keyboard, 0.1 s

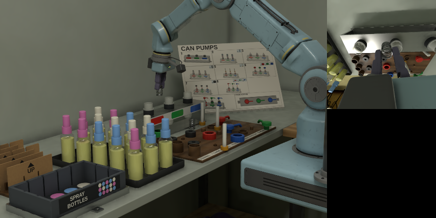R -24 349 1875, -13 99 7, 47 0 88, 23. Base. Camera 1298, 0 22 97, 100 2 0

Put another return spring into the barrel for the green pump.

> d10 f3 w4 x6
